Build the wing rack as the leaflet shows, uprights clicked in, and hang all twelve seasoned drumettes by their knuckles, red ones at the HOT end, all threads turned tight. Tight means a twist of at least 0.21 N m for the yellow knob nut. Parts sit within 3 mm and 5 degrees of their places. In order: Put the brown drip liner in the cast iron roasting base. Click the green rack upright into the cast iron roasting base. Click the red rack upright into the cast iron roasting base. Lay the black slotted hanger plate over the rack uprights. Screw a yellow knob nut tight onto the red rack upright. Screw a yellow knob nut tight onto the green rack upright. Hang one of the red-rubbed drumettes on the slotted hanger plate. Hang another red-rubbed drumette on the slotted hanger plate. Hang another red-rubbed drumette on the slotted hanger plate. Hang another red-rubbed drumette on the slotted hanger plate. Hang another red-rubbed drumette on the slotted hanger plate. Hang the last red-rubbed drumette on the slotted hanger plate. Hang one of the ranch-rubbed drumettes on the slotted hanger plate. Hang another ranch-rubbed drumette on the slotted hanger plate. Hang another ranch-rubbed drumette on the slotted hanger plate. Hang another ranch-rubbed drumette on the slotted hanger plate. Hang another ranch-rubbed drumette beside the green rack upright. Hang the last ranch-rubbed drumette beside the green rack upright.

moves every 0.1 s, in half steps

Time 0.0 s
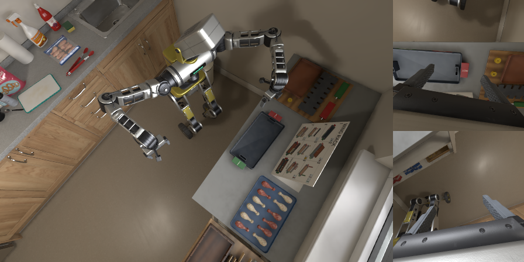C571 R426752308500600500424500435110e372699356 L586766386500600500576500565110e586716458

hold
B501500498
B503500492
B506500484
B510500476
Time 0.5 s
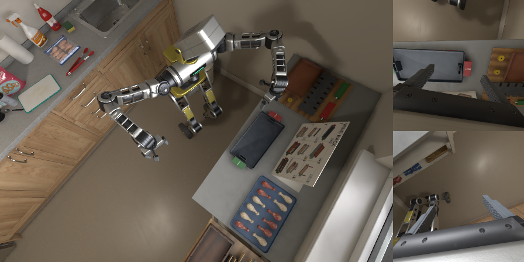C571 R423752308500600500422500438110e371699358 L585766381500600500578500563110e587716454

B513500468
R498500500 L498500498 B516499461
L498500498 B519499454
B522499448
B524499442
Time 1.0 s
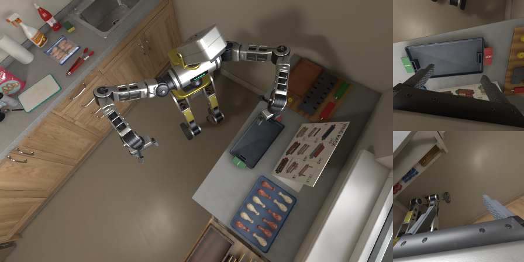C571 R406752308500600500412500452110e365699366 L579766353500600500587500549110e593716427

B526498436
B528498431
R498502500 L498500498 B530498427
B531498423
B532498421
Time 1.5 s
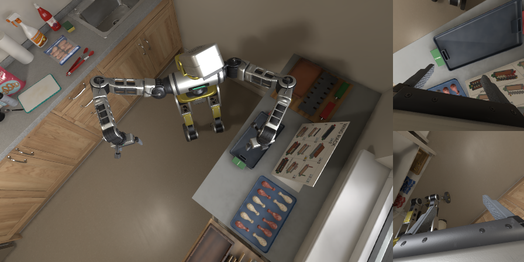C571 R381752315500600500403500477110e357699381 L559766311500600500597500523110e593716380

B533498419
R500500502 B534497418
B534497417
B534497417
B533498418
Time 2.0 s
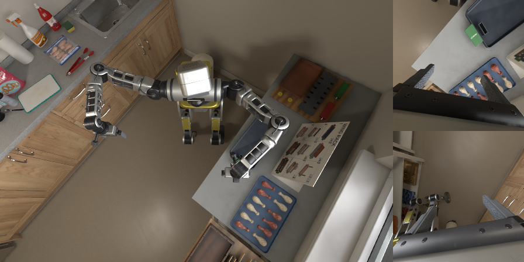C571 R356752331500600500400500509110e353699401 L524766271500600500600500492110e577716327

B532498421
B531498424
B530498427
B528498430
R500500500 B526498435
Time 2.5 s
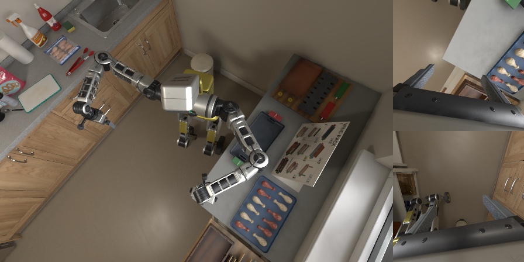C571 R338752352500600500407500536110e355699420 L483766247500600500594500465110e549716285

B524499441
B522499447
R500500498 L502500500 B519499454
B516499461
B513500468
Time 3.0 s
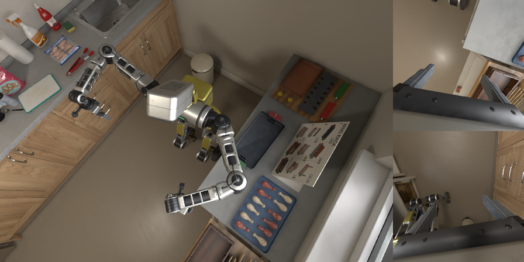C571 R330752366500600500415500552110e359699432 L454766238500600500586500449110e524716262

L502500500 B510500475
B507500483
R500498498 L502500500 B504500491
hold
hold
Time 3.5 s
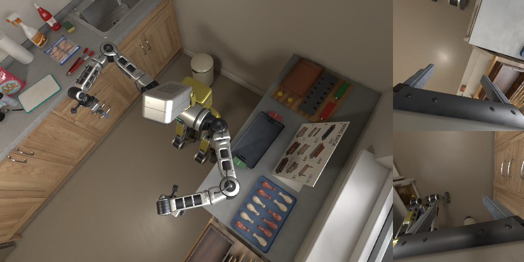C571 R329752370500600500417500556110e361699434 L447766237500600500583500445110e516716256

hold
hold
L500500500
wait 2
B498500500
B493500500
B485500500
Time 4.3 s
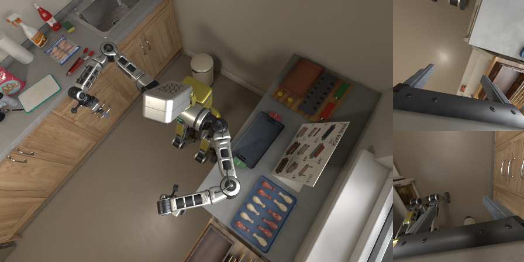C571 R329752371500600500417500556110e362699435 L448766238500600500583500445110e517716257

B476500499
B468500499
B462500499
B455500499
B449500499
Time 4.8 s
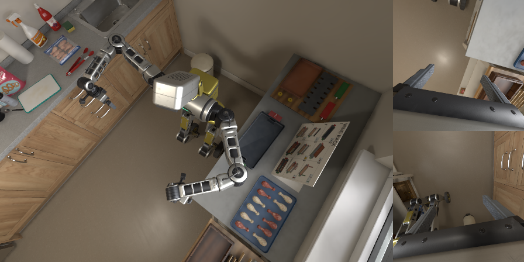C571 R339752386500600500417500556110e372699451 L457766253500600500583500445110e527716272

B444500498
B439500498
B435500498
B433500499
B431500498
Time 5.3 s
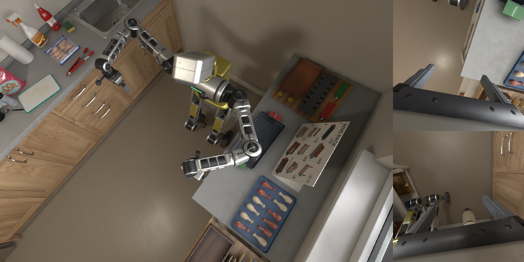C571 R358752415500600500418500557110e391699479 L476766281500600500583500444110e545716300

B430500498
B429500498
B430500498
B432501498
B435501499
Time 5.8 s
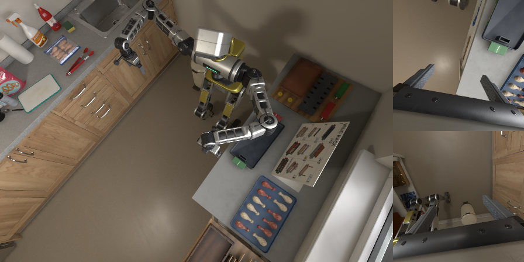C571 R380752448500600500418500557110e413699512 L496766313500600500582500443110e566716331

B438500499
B442500498
B448500498
B454500499
B460500499
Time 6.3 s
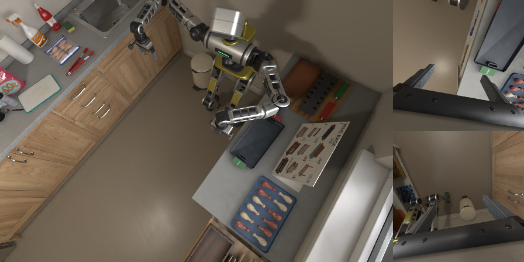C571 R398752474500600500418500558110e431699537 L513766338500600500582500443110e583716356

B467500499
B475500499
B482500500
B490500500
hold
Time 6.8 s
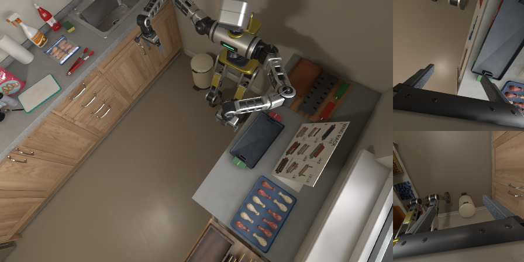C571 R405752484500600500418500558110e439699548 L520766348500600500582500443110e590716366

hold
hold
hold
hold
hold
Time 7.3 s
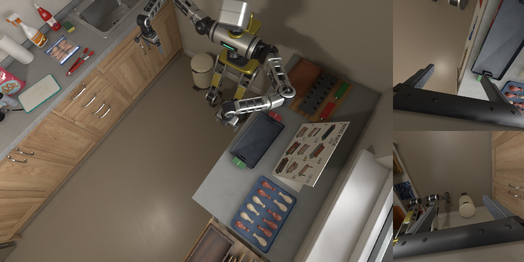C571 R405752484500600500418500558110e438699548 L520766348500600500582500443110e590716366

L494502490506494510460
L485502476514488522460
L473504457524478540460
L462502440532468557460
L457498429534462569460
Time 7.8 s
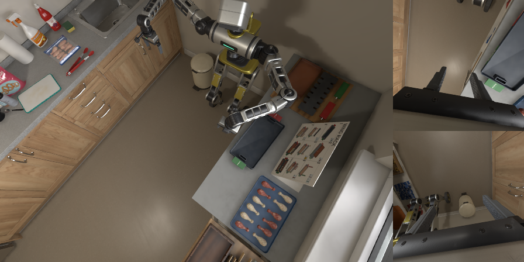C571 R405752484500600500418500558110e439699548 L514767340471595514585532459042e593722365

L456492422530458575476
L461484419526456576500
L466480416522454575500
L476480417521448572500
L486480417523444571500
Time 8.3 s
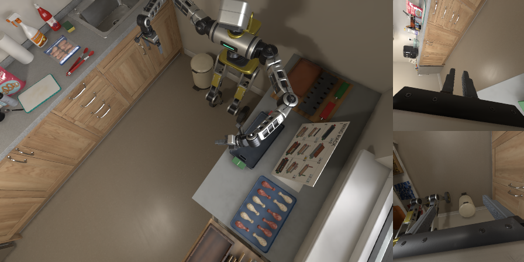C571 R405752484500600500418500558110e439699548 L505763318413550507550587504018e601738367

L506478411524440567500e529558519
L522478404527438561500e520554519
L540478403532436558500e516556520
L555482404536438557500e509564525
L566482408542442559500e498570526
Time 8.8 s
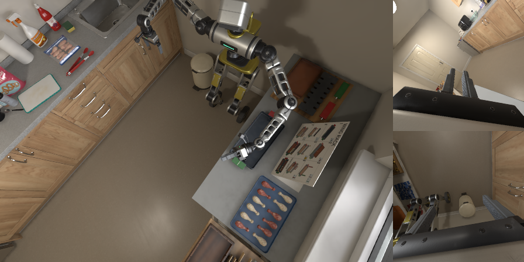C571 R405752484500600500418500558110e439699548 L512757293409501459483590539018e606753373

L572482416546446562500e488572528
L578478425545452565500
L584476435542456569500
L597476444539458572500
L607478452537458574500
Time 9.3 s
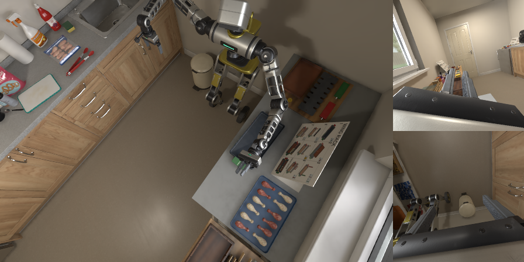C571 R405752484500600500418500558110e439699548 L535751273443479421421540546018e600771380

L619486463531460571500
L627494473526462567500
L630498486522462565500
L630500499519464562500
L631502509513464560500
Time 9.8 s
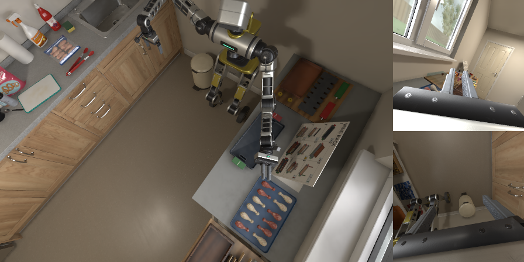C571 R405752484500600500418500558110e439699548 L569750268488479403405475517018e587784389

L631502519511464560500
L626504533509464559500
L624504542507464561500
L619510554504464562500
L615516565504464562500
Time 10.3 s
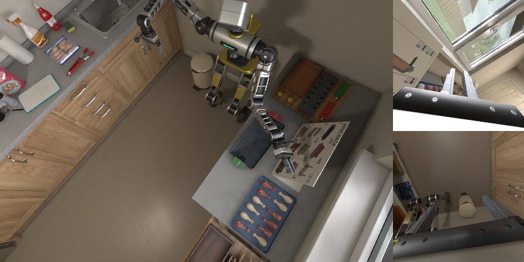C571 R405752484500600500418500558110e439699548 L603752277528492404433427486018e568786393

L607522571503462560500e416470498
L601524578501460558500e418460490
L596528585502460556500e429454486
L592528593500460555500e441448480
L584526599495458556500e448442476
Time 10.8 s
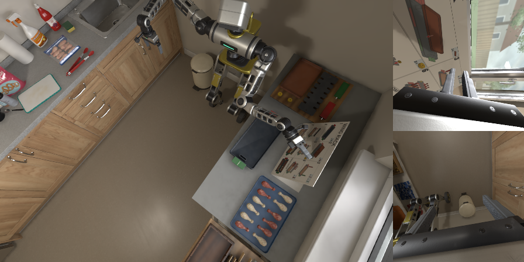C571 R405752484500600500418500558110e439699548 L629760299557517419487405471018e551777391

L577528604495456556500e457436472
L570530608496456554500e466432470
L563532613494454554500e476430468
L552536616496454552500e485432468
L545538619499454551500e496434464
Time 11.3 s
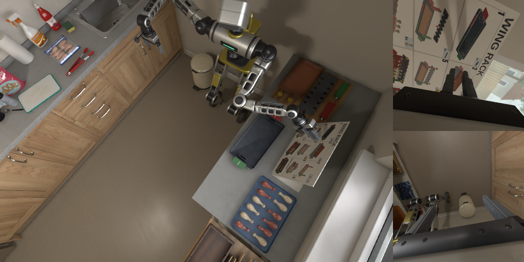C571 R405752484500600500418500558110e439699548 L647769328568546444545412482018e543761383

L536540621499454549500e506436464
L531540624500454547500e517438463
L523540624500454547500e529440461
L517540625500454545500e539444462
L511540625500452545500
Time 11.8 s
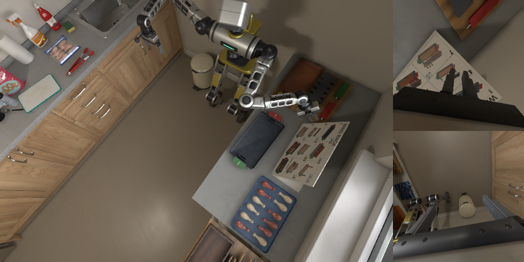C571 R405752484500600500418500558110e439699548 L654780361560575470580441510018e549745373

L502540626500452545500
L497544622502452546500e576444464
L491548621504452546500e591450469
L487548620504452546500e606466477
L484546617502450546500
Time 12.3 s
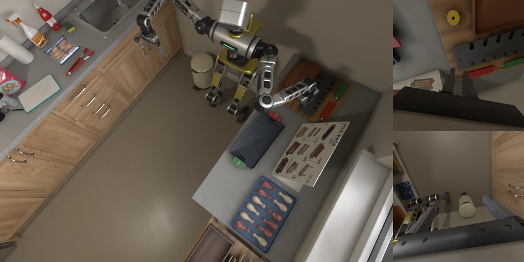C571 R405752484500600500418500558110e439699548 L652793394531595492584477549018e572733365

L482544615502450544500
L484536607503452540500
L488524581504464530500
L492514552502478519500
L497506524502490509500
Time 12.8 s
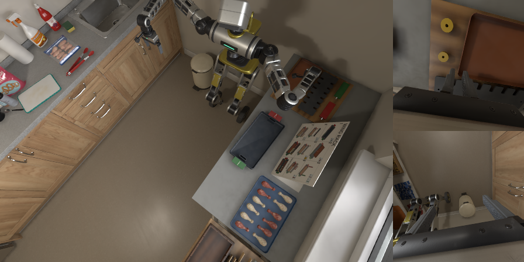C571 R405752484500600500418500558110e439699548 L648801417502600499565499576018e600731367

hold
hold
L505512495500500498500
L508528492
L508550494
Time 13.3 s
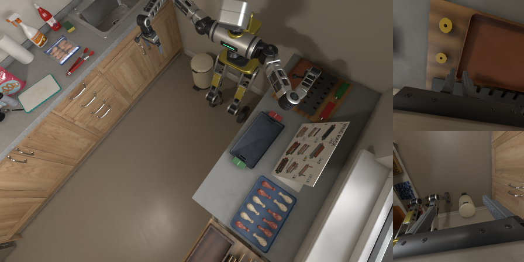C571 R405752484500600500418500558110e438699548 L649804418500600500563500578018e601732367

L505562497
L500552498
L500534500
L500516500
hold
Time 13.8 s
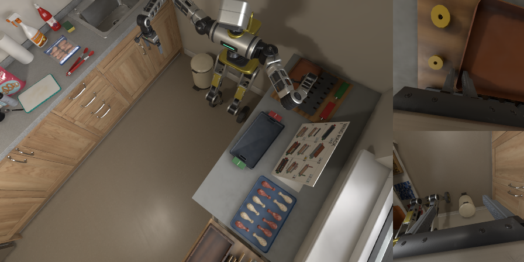C571 R405752484500600500418500558110e438699548 L650816418500600500563500578018e604734368

hold
L500500500500498500482
L500500500
L500500500500500500500
hold
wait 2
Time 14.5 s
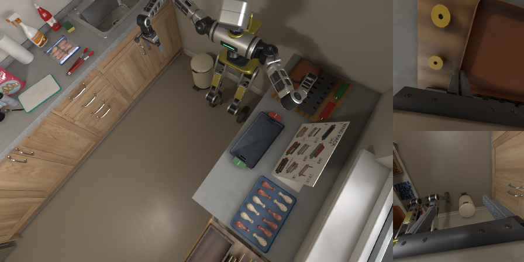C571 R405752484500600500418500558110e438699548 L650816418500600500563500578003e604734368

L500482500
L498464500
L494456492
L483456478
L461464446
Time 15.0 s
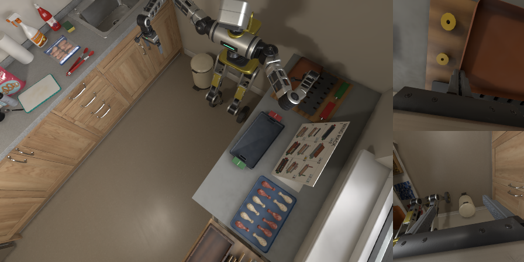C571 R405752484500600500418500558110e439699548 L648807415500600499563501578003e599731366

L438476418500500500500
L426484403498500500500
L422490398
L421494396500500500500
L419496396
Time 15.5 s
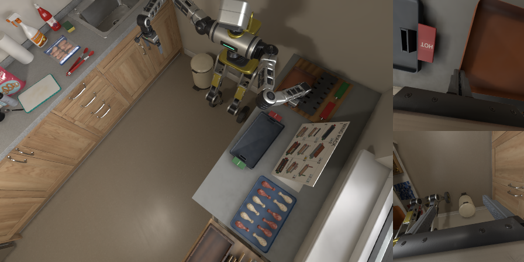C571 R405752484500600500418500558110e439699548 L629803389500600498562501578003e565723366

L419496398500500500500
L419496398
L421496398
L419494396
L419494396
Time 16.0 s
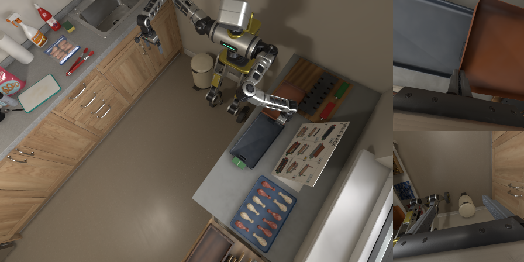C571 R405752484500600500418500558110e439699548 L607802361500600498562501578003e542719376

L419494398
L420494400502502498500
L421494398
L419500398e496518501
L419506398e508520492
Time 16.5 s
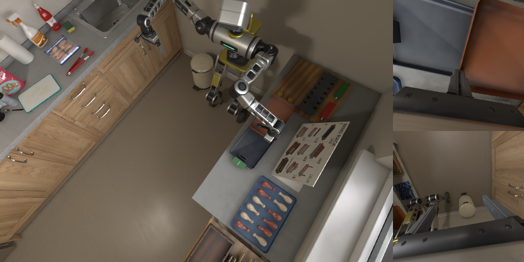C571 R405752484500600500418500558110e439699548 L585801333501600499563500578003e535722380

L418510399e518526484
L422514402e528534478
L429516408502502500500e542536470
L437516418
L454510440
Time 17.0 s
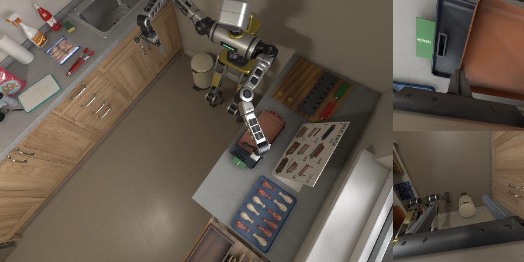C571 R405752484500600500418500558110e439700548 L565805309501600500563499577003e544731374

L472506463
L487502483
hold
hold
hold
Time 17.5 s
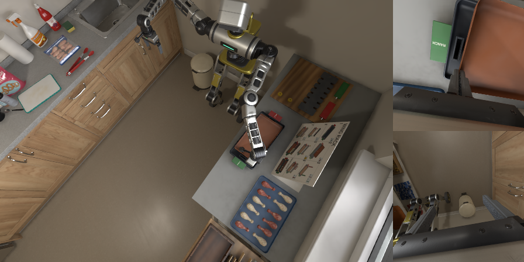C571 R405752484500600500418500558110e439700548 L560806302500600500563500577003e549734372

L500512502502500498500
L499524504
L501536504
L502540502504500499500
L502534502
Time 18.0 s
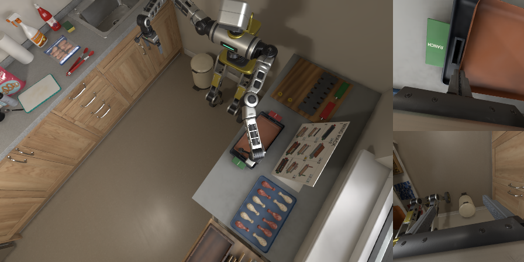C571 R405752484500600500418500558110e439700548 L560813302501600501563499577003e551739371

L502522502
L500510502
hold
L500500500500500500500
hold
